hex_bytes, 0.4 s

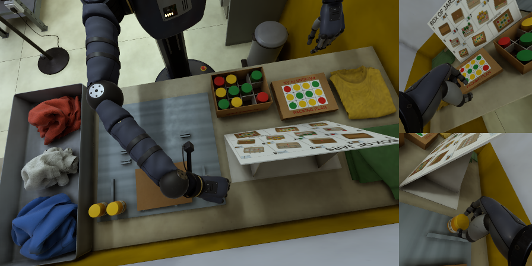R 22 660 6, 3 100 -1, 99 -4 -12, 23, tips 15 19 124, 15 71 125, 7 43 68, -10 40 61, -21 40 55. L 383 580 495, 0 100 0, -16 0 99, 13, tips 15 -27 124, 15 -66 125, 7 -44 74, -10 -40 66, -22 -39 59. Base. Camera 733, -5 96 28, 100 6 0

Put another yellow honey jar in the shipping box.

80A80E55680780185BE878008008008008008008018017D78018067E07F880C7E3800800800800800800DDD800800800800800800800800800800800800800800800800800800
